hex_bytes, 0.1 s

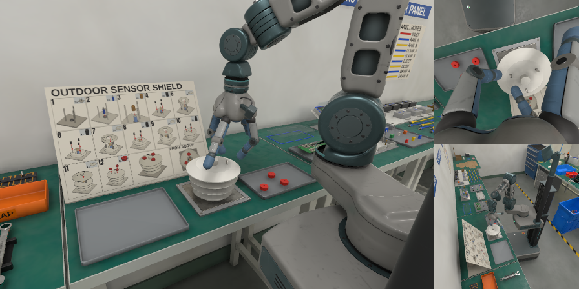R 51 280 611, 0 100 0, -88 0 47, 33, tips 0 -26 157, 124 0 138, 0 26 157, -123 0 139. Base. Camera 411, 2 40 92, 100 -5 0

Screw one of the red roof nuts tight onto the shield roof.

7727338547FC8007DFCAA800800800800800800800800800800800800800800800
